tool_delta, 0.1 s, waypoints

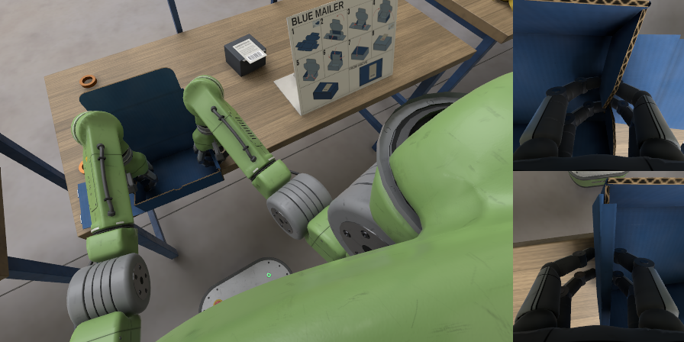R -129 655 383, -7 100 -3, -91 -7 -40, 4, tips 18 -10 143, 18 10 143, -18 10 143, -18 -10 143. L -329 664 298, -2 100 -3, -92 -3 -40, 0, tips 19 11 147, 18 -3 141, -18 7 134, -18 21 147. Base. Camera 1483, 0 89 46, 100 0 0

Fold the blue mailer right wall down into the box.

R500500499500500500503t500498500i500501500m500501500r500499500 L500501503501501500501t499491495i500511494m500506497r500493499 B500500500
